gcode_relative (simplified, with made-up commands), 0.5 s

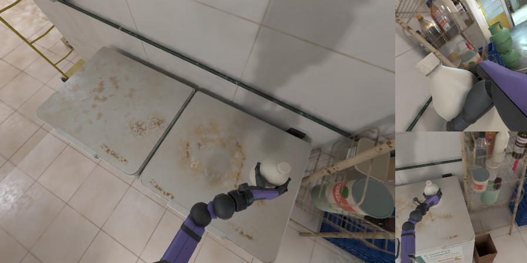R 453 -184 1195, 96 -2 -27, -2 -100 1, 93, tips 7 -8 122, 20 103 119, 2 100 123, -13 101 119, -28 97 101. Base. Camera 248 28 1810, 31 18 -93, 49 -87 0

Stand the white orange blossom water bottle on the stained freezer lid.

G91 G1 X79.0 Y-10.6 Z-68.3 A2.1 B-0.3 C10.9 S79.8
